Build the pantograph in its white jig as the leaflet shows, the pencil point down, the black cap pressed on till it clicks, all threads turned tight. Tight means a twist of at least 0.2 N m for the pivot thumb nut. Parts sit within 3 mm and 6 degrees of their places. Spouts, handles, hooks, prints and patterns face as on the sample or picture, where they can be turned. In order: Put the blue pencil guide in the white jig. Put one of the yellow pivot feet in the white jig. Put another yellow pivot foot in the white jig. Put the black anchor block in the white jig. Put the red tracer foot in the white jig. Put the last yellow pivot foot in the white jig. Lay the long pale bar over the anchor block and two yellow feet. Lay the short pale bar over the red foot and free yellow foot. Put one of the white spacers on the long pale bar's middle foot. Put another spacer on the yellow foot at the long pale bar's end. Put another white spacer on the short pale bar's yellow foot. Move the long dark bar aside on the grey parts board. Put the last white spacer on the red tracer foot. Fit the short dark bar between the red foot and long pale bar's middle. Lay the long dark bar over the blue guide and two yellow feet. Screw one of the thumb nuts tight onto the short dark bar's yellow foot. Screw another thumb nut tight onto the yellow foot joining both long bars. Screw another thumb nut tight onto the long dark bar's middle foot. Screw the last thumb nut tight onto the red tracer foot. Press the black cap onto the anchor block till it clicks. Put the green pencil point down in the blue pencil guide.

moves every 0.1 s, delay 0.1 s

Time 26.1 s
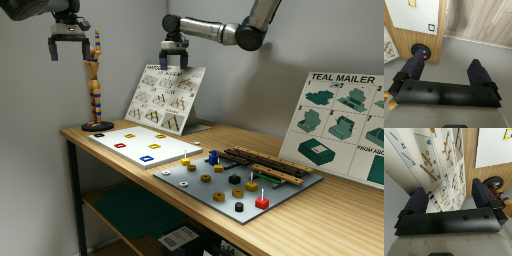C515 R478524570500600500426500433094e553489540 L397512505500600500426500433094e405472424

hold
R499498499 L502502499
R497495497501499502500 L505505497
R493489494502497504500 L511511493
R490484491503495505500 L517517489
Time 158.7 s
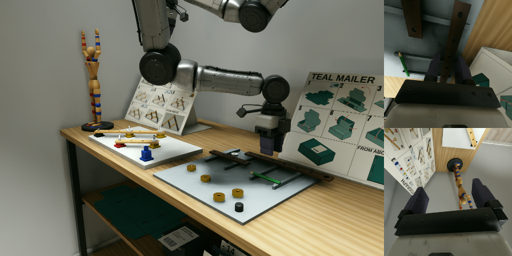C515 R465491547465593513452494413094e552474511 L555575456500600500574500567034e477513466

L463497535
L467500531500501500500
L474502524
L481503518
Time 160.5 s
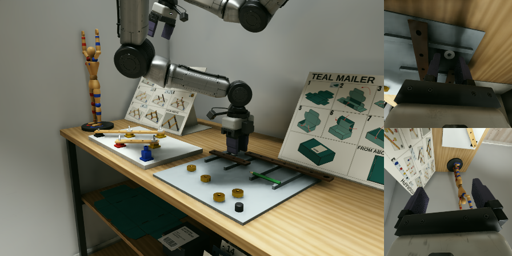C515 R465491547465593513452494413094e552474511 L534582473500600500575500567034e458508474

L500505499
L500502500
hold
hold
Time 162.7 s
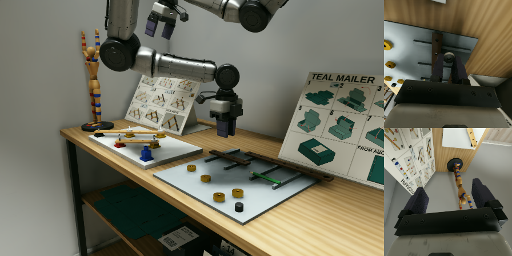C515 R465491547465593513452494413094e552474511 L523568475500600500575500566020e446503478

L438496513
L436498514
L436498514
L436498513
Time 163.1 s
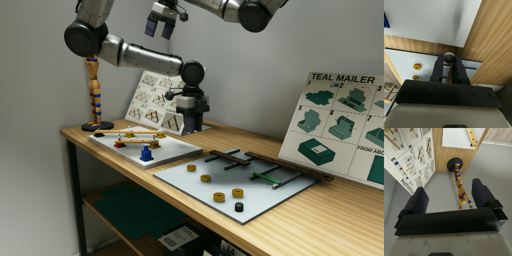C515 R465491547465593513452494413094e552474511 L496567480500600500575500567020e423493476

L435498513
L435498514
L436497514
L437498513
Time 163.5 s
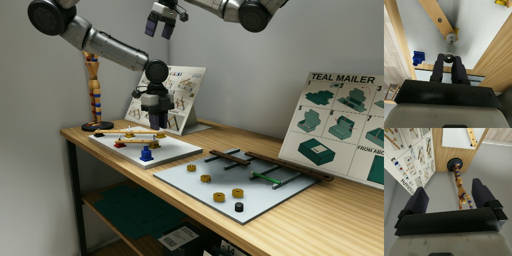C515 R465491547465593513452494413094e552474511 L468565485500600500575500567020e403478468

L442501512
L450503511
L462504508
L473505505
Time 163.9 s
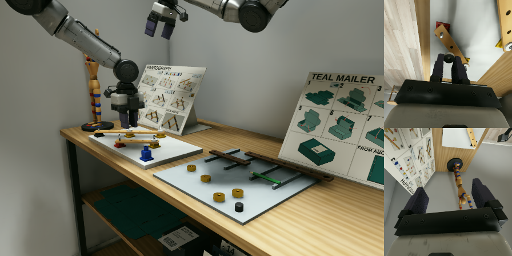C515 R465491547465593513452494413094e552474511 L444566489500600500575500567020e392465461

L485506503
L494505502
L499503500
hold
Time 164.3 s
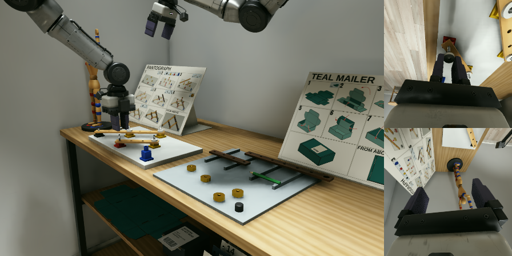C515 R465491547465593513452494413094e552474511 L438568490500600500575500567020e390463460

hold
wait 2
L500502500
L500504500
L500506500e503502505
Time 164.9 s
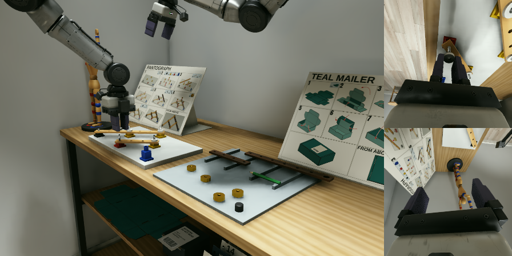C515 R465491547465593513452494413094e552474511 L438568490500600500575500567020e390463460

L500508500
L500508501
L500508499
L500509500
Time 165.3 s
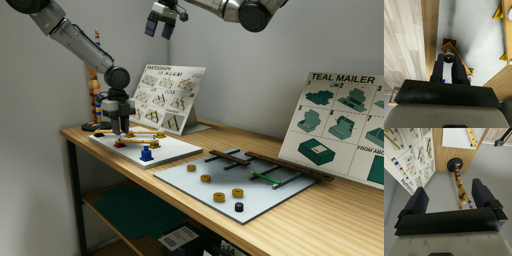C515 R465491547465593513452494413094e552474511 L438571490500600500575500567020e392465461

L500510500
L500510500
L500509500
L500506500
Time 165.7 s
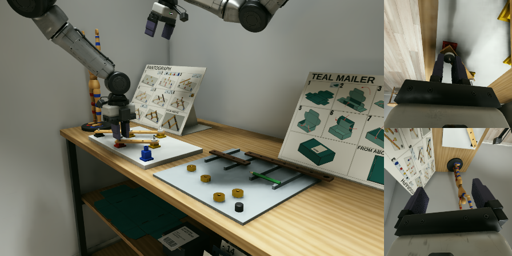C515 R465491547465593513452494413094e552474511 L438576490500600500575500567020e393467462

L500504500
hold
hold
hold
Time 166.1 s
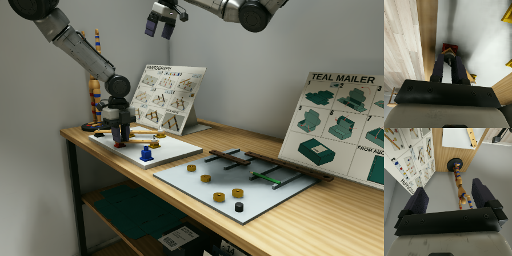C515 R465491547465593513452494413094e552474511 L438578490500600500575500567020e394468462

L500500500500500500510
hold
hold
hold
hold
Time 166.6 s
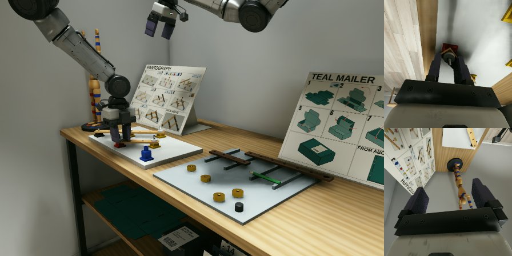C515 R465491547465593513452494413094e552474511 L438578490500600500575500567030e394468462

hold
L500497500
L501493500
L505490498
L512489496500500500504
L523488492
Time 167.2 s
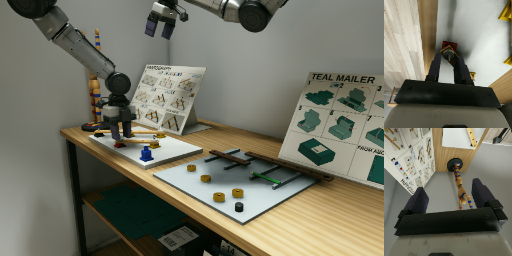C515 R465491547465593513452494413094e552474511 L439575490500600500575500567030e393467462

L532488489
L544492485
L553496482
L557498480
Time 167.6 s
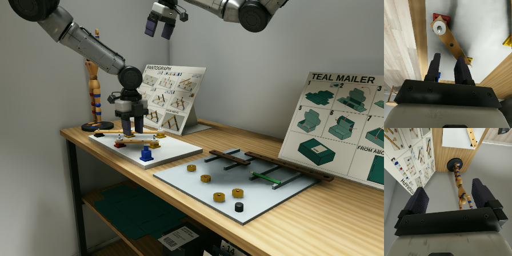C515 R464491547465593513452494413094e552474511 L453570486500600500575500567034e395470463

L558499479
L559499479
L560499479e538533512
L560499480
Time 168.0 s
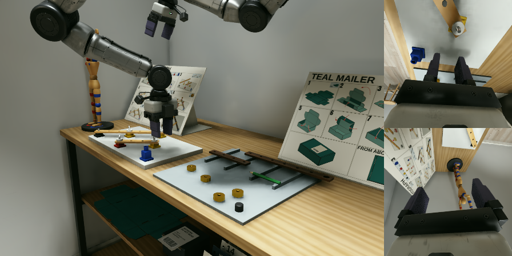C515 R464491547465593513452494413094e552474511 L478570478500600500575500567034e407484467

L559500480
L558500479
L557500479
L552501482
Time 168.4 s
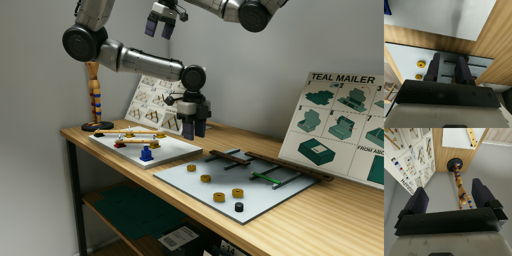C515 R465491547465593513452494413094e552474511 L504569470500600500575500567034e426498471

L544504485
L533505488
L523506491
L512506496
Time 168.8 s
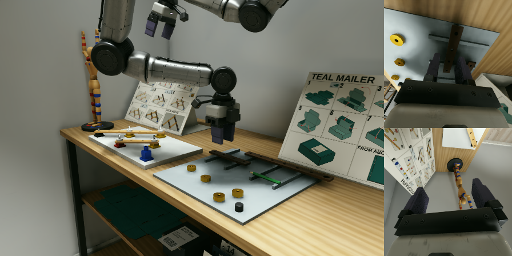C515 R465491547465593513452494413094e552474511 L523571464500600500575500567034e444507470

L505505498
hold
hold
hold
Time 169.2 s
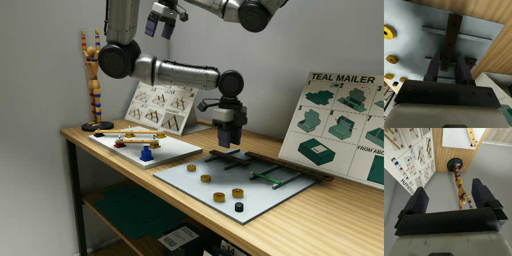C515 R465491547465593513452494413094e552474511 L527573462500600500575500567034e448508469

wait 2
L500503500
L500508501
L500514500
L500517500
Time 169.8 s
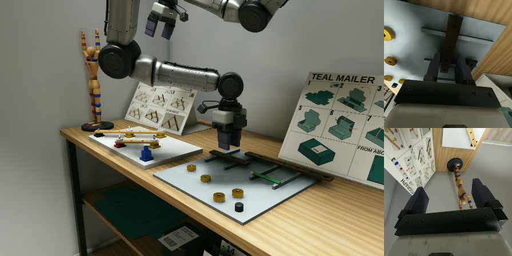C515 R465491547465593513452494413094e552474511 L527575463500600500575500567034e448508469

L500517500
L500515500
L500510500
L500505500
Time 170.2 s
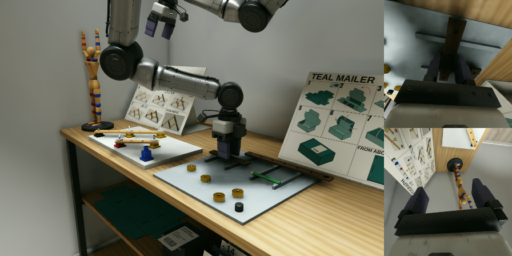C515 R465491547465593513452494413094e552474511 L527582463500600500575500567034e449509468

L500502500
hold
hold
L500500500500500500466
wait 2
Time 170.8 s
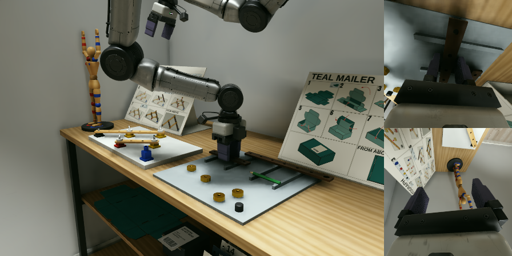C515 R465491547465593513452494413094e552474511 L527583463500600500575500566034e450510467

hold
hold
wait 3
L500497500
L500493500
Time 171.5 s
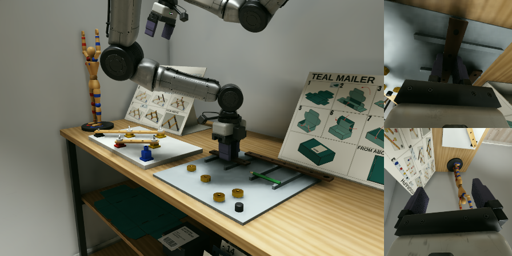C515 R465491547465593513452494413094e552474511 L527583463500600500575500566024e450510467

L499486500
L498481501500499501500
L495477503500496500500
L491476505500493500500
